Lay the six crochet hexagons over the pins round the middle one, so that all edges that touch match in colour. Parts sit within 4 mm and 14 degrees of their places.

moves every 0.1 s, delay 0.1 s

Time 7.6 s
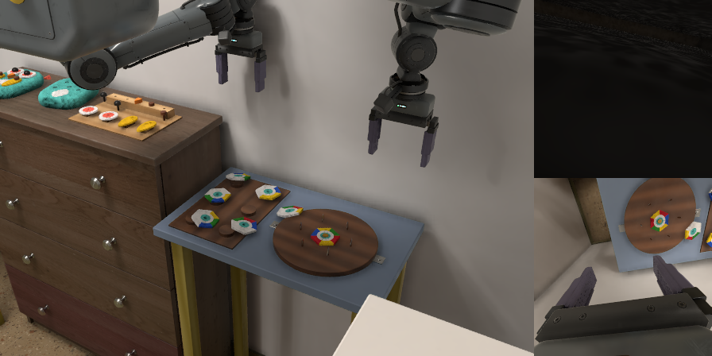C531 R560629480500600500414500550094e558535412 L481621557500600500586500450094e405590515

hold
B497502505
B491508519
B483515536
B475521551
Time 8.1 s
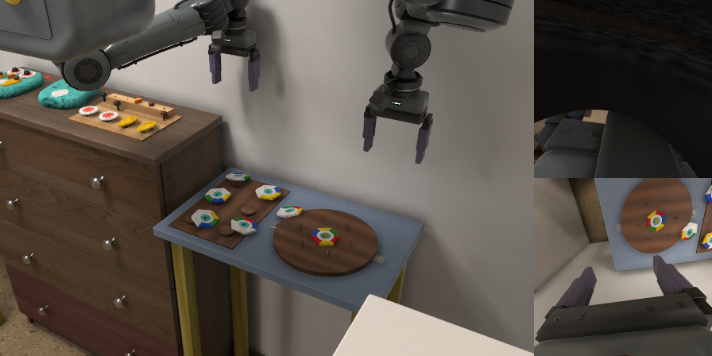C531 R557628484500600500412500547094e557535415 L474621558500600500588500453094e402590514

B471524559
B470524561
B472523557
B476519548
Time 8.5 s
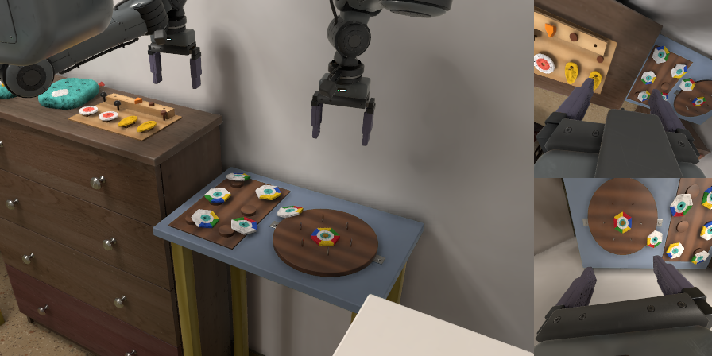C531 R531629503500600500405500530094e546535433 L437621560500600500595500470094e376590504

B484513533
B493506515
hold
hold
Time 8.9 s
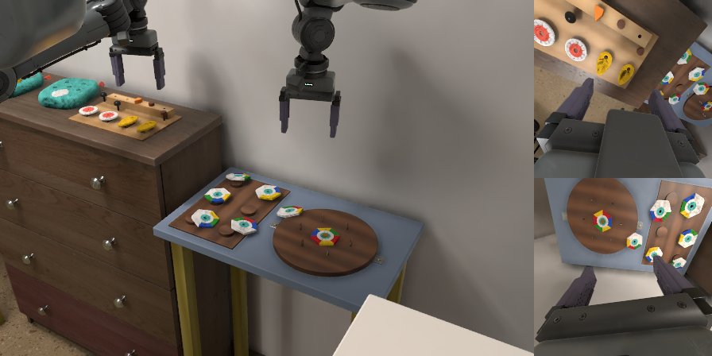C531 R519629509500600500402500522094e537535444 L420621558500600500597500478094e361590496

hold
hold
hold
hold
R497503503500501500483
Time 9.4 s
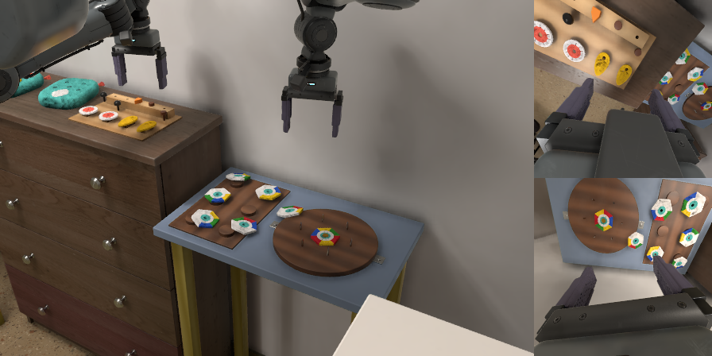C531 R520629509500600500403500523094e538535443 L421621558500600500597500477094e361590496

R494508506
R489515512500502499500
R484521518501503499500
R477526525501504499500
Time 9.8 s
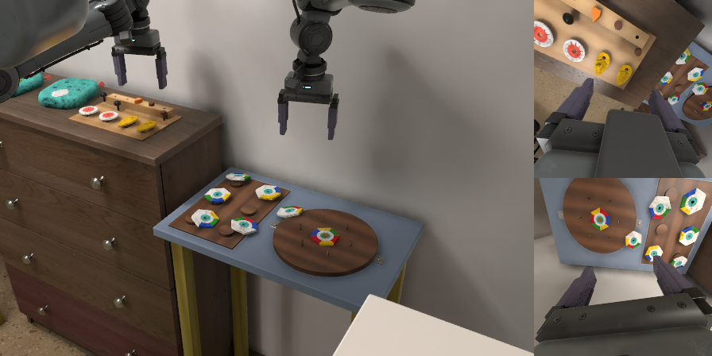C531 R517632512501600500403501524094e536537447 L421621558500600500597500478094e361590496

R472529529501505499483
R470530532502505498500
R470530532502504498500
R471530531501504498500
